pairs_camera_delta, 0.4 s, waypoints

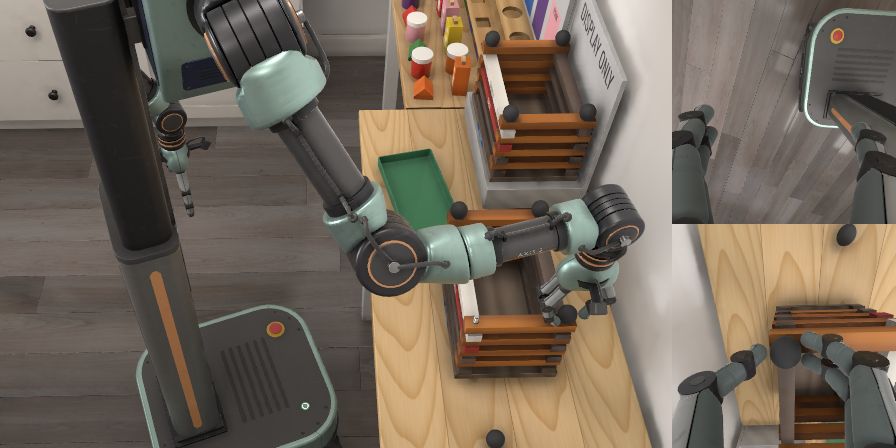R 373 141 1265, -1 64 77, -100 3 -4, 33, tips 0 -25 146, 12 24 146, -12 25 146. L -358 -85 1843, -1 64 77, 36 72 -59, 126, tips 0 75 145, 12 -74 147, -12 -74 147. Base. Camera 2044, 1 -64 -77

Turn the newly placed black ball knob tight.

R: position x=+0 y=+0 z=+0 rotation rx=+0.0 ry=+0.1 rz=+0.0 grip=-14 thumb thumb_x=+0 thumb_y=+6 thumb_z=+0 index index_x=+0 index_y=-7 index_z=+0 middle middle_x=+0 middle_y=-10 middle_z=+0 | L: position x=+0 y=+0 z=+0 rotation rx=+0.0 ry=+0.0 rz=+0.0 | base forward=+0 left=+0 turn_left=-0.1
